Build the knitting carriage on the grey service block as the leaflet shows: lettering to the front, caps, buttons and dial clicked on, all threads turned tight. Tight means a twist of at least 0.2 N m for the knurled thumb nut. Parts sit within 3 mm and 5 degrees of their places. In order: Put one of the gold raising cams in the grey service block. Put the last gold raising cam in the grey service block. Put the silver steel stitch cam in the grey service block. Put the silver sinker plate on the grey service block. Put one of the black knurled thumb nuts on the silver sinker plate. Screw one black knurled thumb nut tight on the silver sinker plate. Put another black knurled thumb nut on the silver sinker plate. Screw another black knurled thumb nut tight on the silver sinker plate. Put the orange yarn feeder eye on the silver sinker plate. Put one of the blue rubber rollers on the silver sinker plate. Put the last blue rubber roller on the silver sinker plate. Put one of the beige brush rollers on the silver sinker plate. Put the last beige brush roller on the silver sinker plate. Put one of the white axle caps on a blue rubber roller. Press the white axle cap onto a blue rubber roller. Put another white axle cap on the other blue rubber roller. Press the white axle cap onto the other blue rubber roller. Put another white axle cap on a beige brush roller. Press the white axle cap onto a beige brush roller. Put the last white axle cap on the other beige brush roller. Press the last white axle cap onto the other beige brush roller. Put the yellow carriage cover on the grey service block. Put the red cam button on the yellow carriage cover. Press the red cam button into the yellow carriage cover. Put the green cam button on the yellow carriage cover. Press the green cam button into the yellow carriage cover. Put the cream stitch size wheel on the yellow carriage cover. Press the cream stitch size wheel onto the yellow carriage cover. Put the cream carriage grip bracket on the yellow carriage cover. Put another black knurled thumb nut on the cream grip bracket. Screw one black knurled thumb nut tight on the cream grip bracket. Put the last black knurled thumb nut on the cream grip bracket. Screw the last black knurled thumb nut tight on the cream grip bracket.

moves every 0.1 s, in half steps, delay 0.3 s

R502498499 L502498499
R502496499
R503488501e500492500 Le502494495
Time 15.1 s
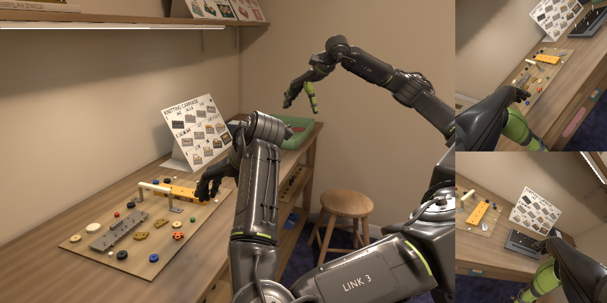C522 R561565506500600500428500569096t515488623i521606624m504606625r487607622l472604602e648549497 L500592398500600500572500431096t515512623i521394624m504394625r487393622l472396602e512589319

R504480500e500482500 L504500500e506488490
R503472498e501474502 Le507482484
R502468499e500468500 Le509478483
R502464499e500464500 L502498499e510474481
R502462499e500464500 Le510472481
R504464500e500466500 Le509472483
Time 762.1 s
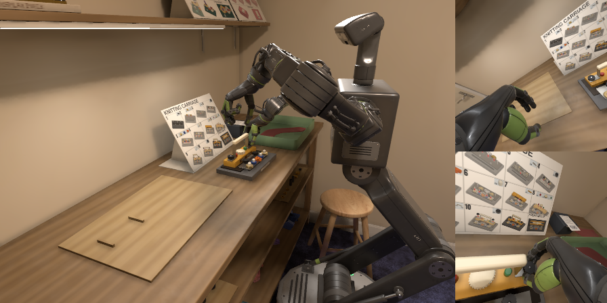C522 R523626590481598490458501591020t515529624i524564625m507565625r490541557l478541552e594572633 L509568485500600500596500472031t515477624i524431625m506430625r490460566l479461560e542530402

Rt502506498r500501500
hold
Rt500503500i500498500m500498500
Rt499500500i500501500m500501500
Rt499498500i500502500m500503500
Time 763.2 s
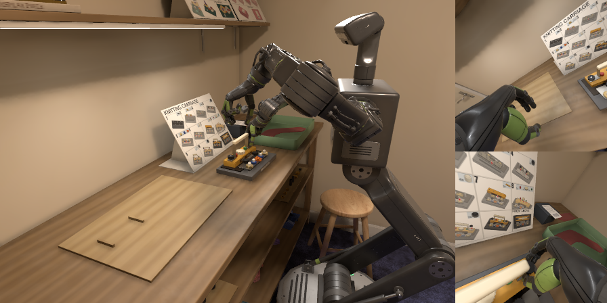C522 R523626590479598496481500598027t515526624i524568625m507569625r490543556l478541551e584575628 L509568485500600500596500472031t515477624i524431625m506430625r490460566l479461560e542530402

R504498503500400500500r500497504
R501498502501400502500r500498504l500500503
R500498500501402502500l500500502e580476520
R498498501499410503500l500500502
R497496499499420503500r500501502
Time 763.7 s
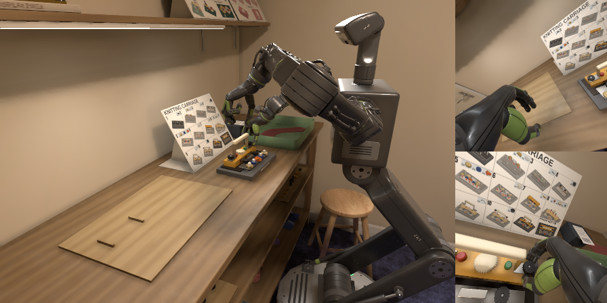C522 R524626590488598484423501564029t515524624i524569625m507569625r490540562l479539557e601571635 L509568485500600500596500472031t515477624i524431625m506430625r490460566l479461560e542529402

R498496501499428503500
R497496502499448503500
R498496501
R501496497500496500500
hold
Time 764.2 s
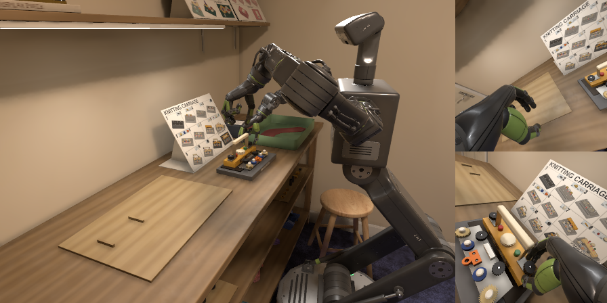C522 R523626590502598480400500493029t515524624i524569625m507569625r490540566l478539559e614567638 L509568485500600500596499472031t515477624i524431625m506430625r490460566l479461560e542530402

R502498499t500501500m499499500
Rt500504500i500496500m499495500
hold
Rt501500500i500501500m500499500
Rt501511498i499496499m500495498r500500499l501500499
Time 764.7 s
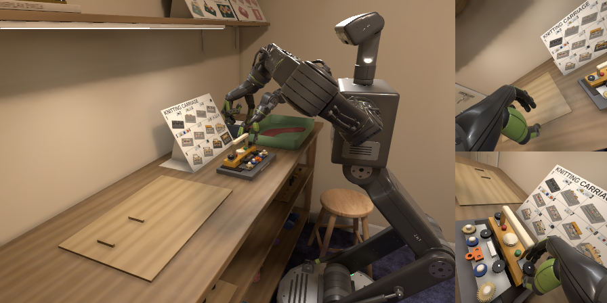C522 R523626590502598479401500488029t515525624i524569625m506568625r490540566l478539559e614567638 L509568485500600500596500472031t515477624i524431625m506430625r490460566l479461560e542529402

Rt502522493i499491497m500490495r500500497l501500497
Rt503530489i498485496m500486494
R503498498500518500500t502526490i499488496r500500497
R505498497500546500500t502524491i498489497r500500497l500500498
R505498497500564500500t502520494i499492498m499490497l500500498
R505496497500576500500t503516495i498493498m499491497r500500497l500500498
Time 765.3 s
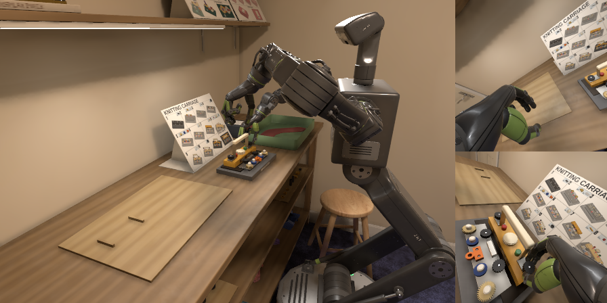C522 R523626590503598479401500488019t516530624i524564625m506564625r490540564l479539557e614567638 L509568485500600500596500472031t515477624i524431625m506430625r490460566l479461560e542529402

R505496497500586500500t503512496i499494498m499492497r500500497l501501498
R503498496498594501500t502509498i499495499m500494498l501501498e428510485
R503498496498598501500t502506498i499496499m500495498r500501497l500501498
R503496496499600498500t502506499i499497499m500494498l500500498
R503498496501600497500m500495498l500501498
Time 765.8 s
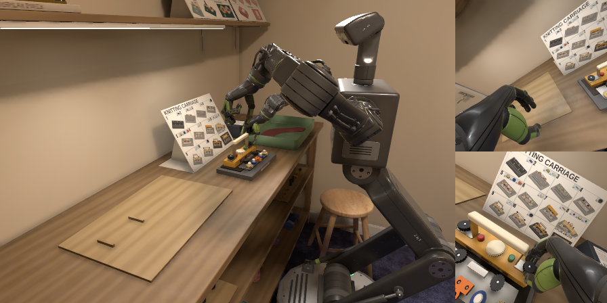C522 R524626590491598482412500547019t515531624i524565625m506565625r490540560l479540554e609569637 L509568485500600500596500472031t515477624i524431625m506430625r490460566l479461560e542529402

R503496496502574499500t502508498r499501499l500501499e421514461
R503496496502534499500t502510497m500495498
Rt502511497i499496499m500494498r500502499
hold
Rt502512497i499495499m500493498
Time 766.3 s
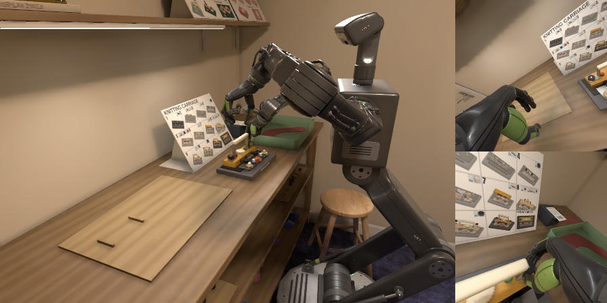C522 R523626590479598495477500597020t515529624i523564625m506565625r490541557l479541551e585574628 L509568485501600500596499472031t515477624i524431625m506430625r490460566l479461560e542529402

Rt501506499i500497499m500496499
Rt500499500i500501500m500501500r499499500
Rt500497500i500503500m500502500
Rt500497500i500503500m500503500
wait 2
R503500501500476500500t500499500i500501500r501498503l500500502
R502500503500436500500t500499500m500501500r500499506l500499503
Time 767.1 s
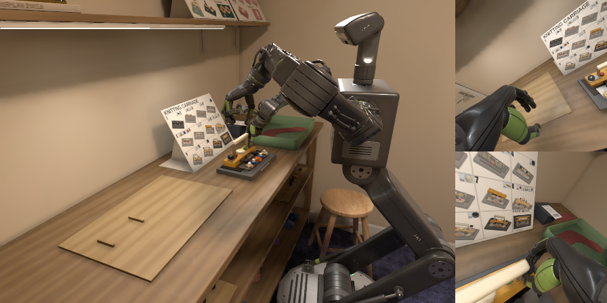C522 R523626590479598496480500598026t515527624i524567625m507568625r490542556l478542551e584574628 L509568485500600500596500472031t515477624i524431625m506430625r490460566l479461560e542529402

R502498503500408500500i500501500r500499505l501497504
R502496503500400500500t500499500l501498505e605474540
R501498502500402500500r500500502l500500503
R500498500501402502500r500500502l500500503
R500498500499408503500r500500502e556480510
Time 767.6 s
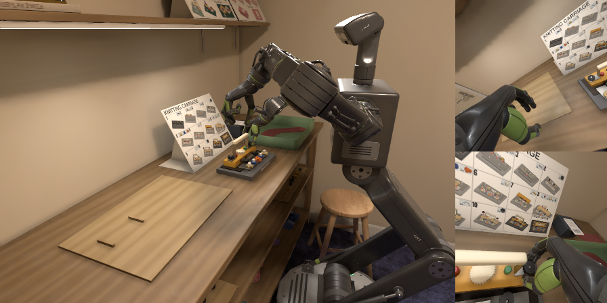C522 R523626590485598487436500577028t515525624i524568625m507569626r490540561l479540555e596572633 L509568485501600500596500472031t515477624i524431625m506430625r490460566l479461560e542530402

R498496501498420501500r500500502l501499502
R498496501499428503500r500500502
R497496499499450503500r500500502
R498496501499478503500
hold
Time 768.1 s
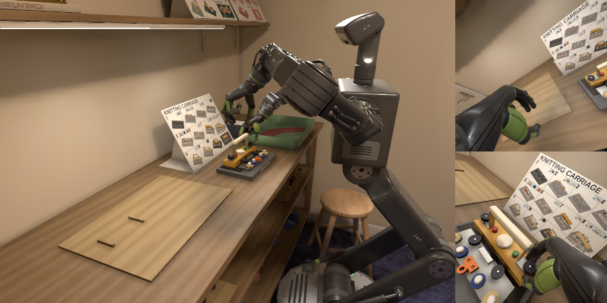C522 R524626590500598480400501504029t515525624i524569625m507569626r490540564l479539559e613566638 L509568485500600500596500472031t515477624i524431625m506430625r490460566l479461560e542530402

hold
Rm500498500
Rt500504501i500496501m500495500
hold
Rt500501500i500498500m500499500
Rt501508497i499496498m499495498r500500499l500500499
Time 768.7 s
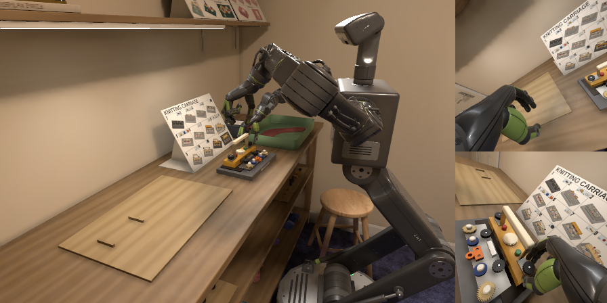C522 R523626590502598479401500488029t515525624i524569625m507569626r490540566l479539559e614566638 L509568485500600500596500472031t515477624i524431625m506430625r490460566l479461560e542530402

R503498498500518500500t500502499i500499499m500498499r500500501l500500501
R505498497499546498500
R505498497499566498500t501508499i500496500m500496499r500500499l500501499
R505498497500578500500t502516496i499492498m499491497r500500497l501500497
R503498498500586500500t503520494i498489497m499488495l501500497
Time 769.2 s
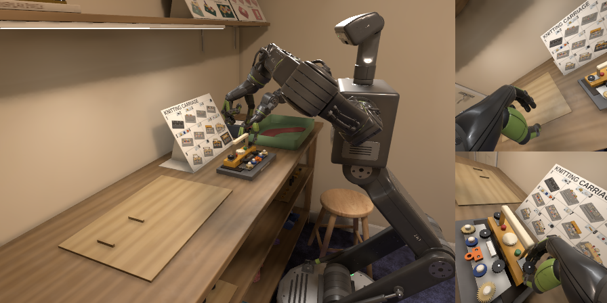C522 R523626590501598479400500493021t515529624i523565625m506565625r490540565l479539559e614566638 L509568485500600500596499472031t515477624i524431625m506430625r490460566l479461560e542530402

R503498498500594500500t502515495i498491497m499489496r500500497l501500497
R503498498500598500500t502511496i499494498m500493497r500500497
R503496498500600500500t501508498i499495499m500495499l501500497e395512464
R503496498499600498500t500507498i500496499m500496499r500500497l500500498
R503496498500574500500l500500498
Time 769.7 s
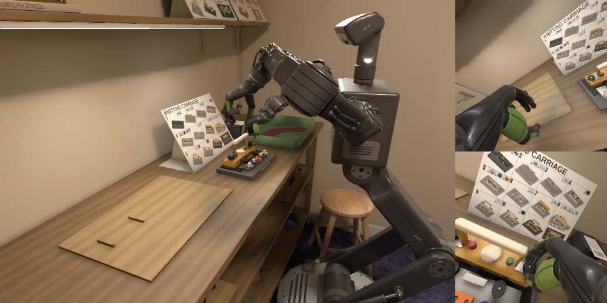C522 R524626590487598484422500562019t515531624i524564625m506565625r490540563l479539557e605569636 L509568485500600500596500472031t515477624i524431625m506430625r490460566l479461560e542530402

R503496498502534499500i499497499r500501497l500500498
Rt501506499m500497499l500501498
Rt501505499i499498499
Rt501504499r500501500l500501500
Rt500502500i500499500m500499500
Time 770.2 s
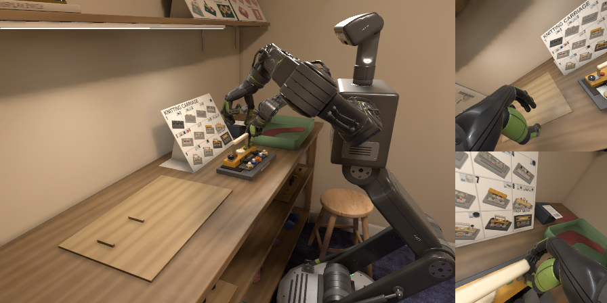C522 R523626590479598496481500598020t514529624i524564625m506565626r490540559l479539553e584573628 L509568485501600500596499472031t515477624i524431625m506430625r490460566l479461560e542530402

Rt499500500i500500501m500501500r500500501l500499500
Rt499498500i500502500m500502500r500499500l500499500
Rt500497500i500504500m500504500
hold
Ri500502500
Rt500499500r500500502l501500502
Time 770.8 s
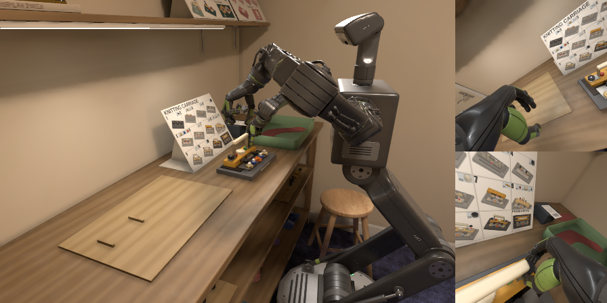C522 R524626590480598496481500598024t514527624i524566626m506567626r490540558l478539552e584573628 L509568485500600500596500472031t515477624i524431625m506430625r490460566l479461560e542530402

Rt500499500r500501505l500501504
R501500502500474500500m500500499l500500504
R501500502500434500500i500501500r500500504
R502498503500408500500r500499503l500500502e595478543
R504498503500400500500r500500502
R501498502499400503500r500500502l500500502
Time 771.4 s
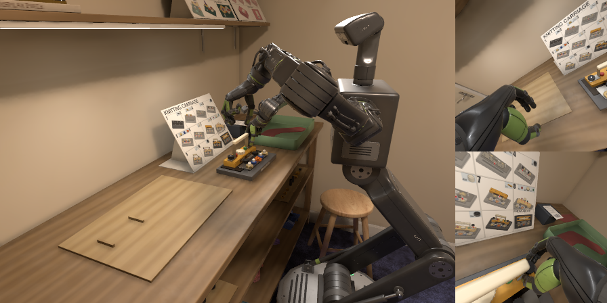C522 R523626590480598495473500596029t515525624i524569625m506570626r490541562l478540556e586573629 L509568485501600500596499472031t515477624i524431625m506430625r490460566l479461560e542530402

R500498500499402503500e581480519
R498498501501410502500
R498496501499422503500l501500501
R498496501498430501500
R497496499499448503500
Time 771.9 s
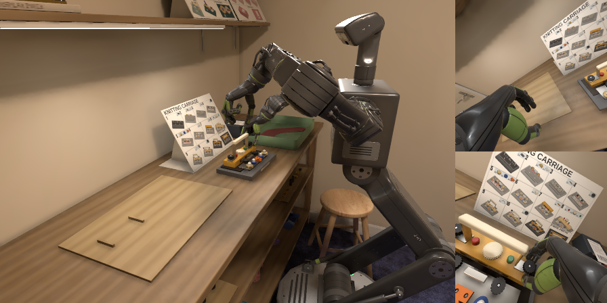C522 R524627590493598481409501541029t515525624i524569625m506570625r491540566l478539559e610568637 L509568485500600500596500472031t515477624i524431625m506430625r490460566l479461560e542530402

R497496499499476503500
R502498499500494500500e498492501
hold
hold
hold
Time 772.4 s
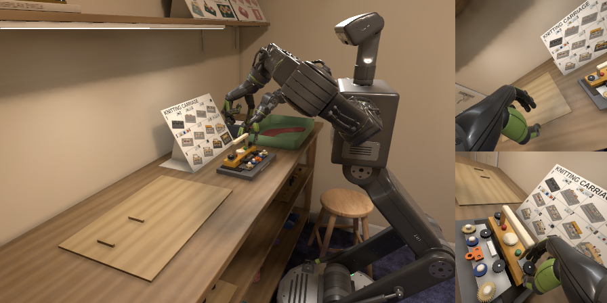C522 R523626590502598479401500488029t515525624i524569625m506570625r491540566l479539559e614566638 L509568485501600500596499472031t515477624i524431625m506430625r490460566l479461560e542530402

Rt500504500i500495500m500496500
hold
Rm500496500
Rt501508498i500496499m500497499r500500499l500500499
Rt502516496i499493498m500494498r500500497l500500497
Rt502519494i499491497m500492497
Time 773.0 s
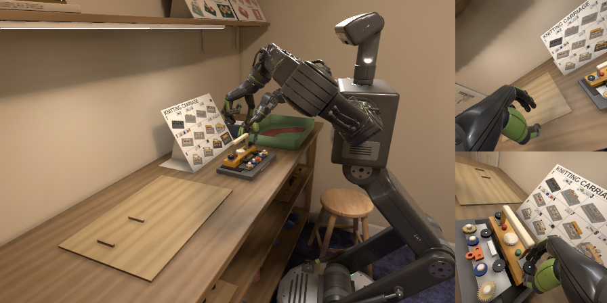C522 R523626590503598479401500488024t515527624i524566626m506567625r491540566l479539559e613565638 L509568485500600500596499472031t515477624i524431625m506430625r490460566l479461560e542530402

R502496499500514500500t502516495i499492498m500493497r500500497
R503498498500542500500r499500497l501501498
R503498498500562500500t502513496i499493498m500493498l501501498
R503496498500574500500t501511497i499494498m500494498r500500497l500501498
R503496498500584500500t501510497r500501497l500500498
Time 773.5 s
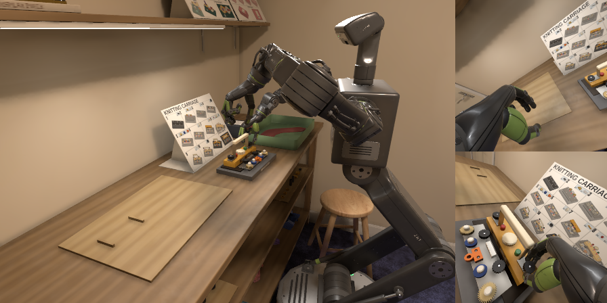C522 R524627590501598479400501496019t515531624i524564625m506565625r491540563l479540557e613565638 L509568485500600500596500472031t515477624i524431625m506430625r490460566l479461560e542530402

R503496496498592501500t501508498i498495498m499495498l500500498
R503496496498598501500i498495499r500501497l500501498
R503496496500600500500l500501498
R503496498500600500500t502510498r500501498e392514455
R503496498500582500500l500501499
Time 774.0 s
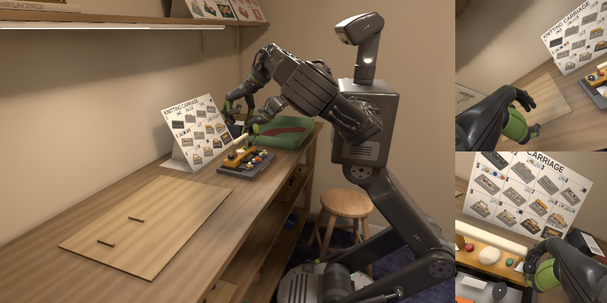C522 R524626590486598484425500566020t515530624i524564625m506565625r490541559l479541553e605568636 L509568485500600500596500472031t515477624i524431625m506430625r490460566l479461560e542530402

R503496498501542497500t501509498m500496499r499501499
Rt501508498i500496499m500497499r499501499
R503496501500502500500t501506498i500497499m501498499
Rt500505499m501498500r500500501l501499501
Rt500504499i499498499m500499500r500500502
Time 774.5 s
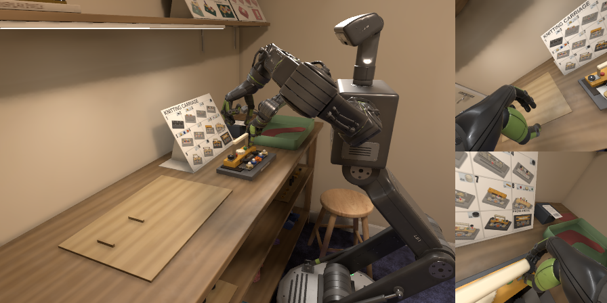C522 R523626590480598496481500598020t515530624i523565626m506565625r490542556l478542551e584572628 L509568485501600500596499472031t515477624i524431625m506430625r490460566l479461560e542530402

Rt500502500i500499500r500500501l500499501
Rt500501500i500499500m499500500r500500499l500501499
Rt500498500i500502500m500502500l500501499
Rt500496500i500504500m500504500l500501499
hold
Ri500503500m500501500r500500501l500499501
Rr500498503l501497503
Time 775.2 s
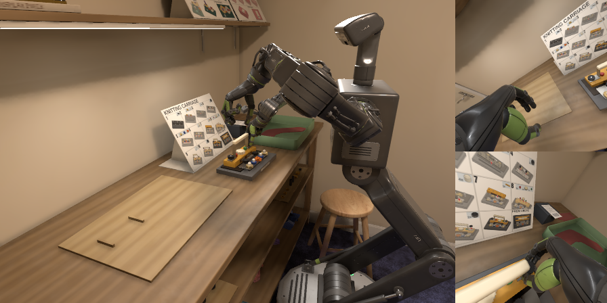C522 R523626590479598496481500598023t515528625i524565626m506566625r490542556l478542551e583572628 L509568485500600500596500472031t515477624i524431625m506430625r490460566l479461560e542530402

Rr500499506l501498503
R503500501500480500500r500499504l501498505
R501500502500442500500m500501500r500500503
R502498503500412500500r500500502l500500503
R502498503500402500500r500500502l500500502e601482538
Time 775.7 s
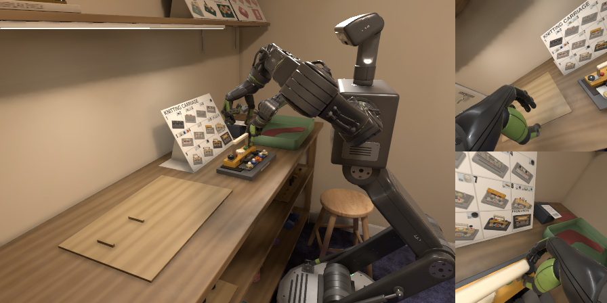C522 R523626590479598496481500598029t515525625i524569626m506569625r490540559l478540554e584572628 L509568485500600500596500472031t515477624i524431625m506430625r490460566l479461560e542530402

R502498503501400502500r500500502
R500498500501402502500r500500502l501500502
R500498500501408502500r500500502e560478513
R498496501499420503500r500500502
R498496501498430501500
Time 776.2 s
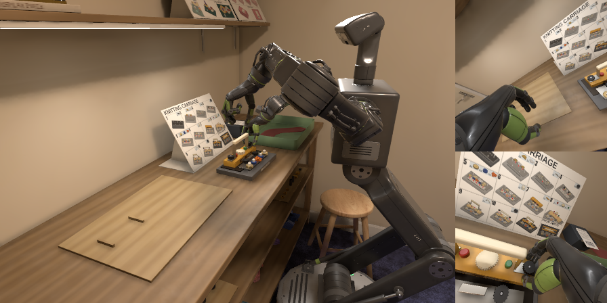C522 R524626590488598483419501559030t515525625i524570626m506570625r490540564l478539558e605569636 L509568485500600500596500472031t515477624i524431625m506430625r490460566l479461560e542529402

R497496499498444501500
R497496499499470503500
hold
hold
R503498498500500500500t500505500i500496500m500496500
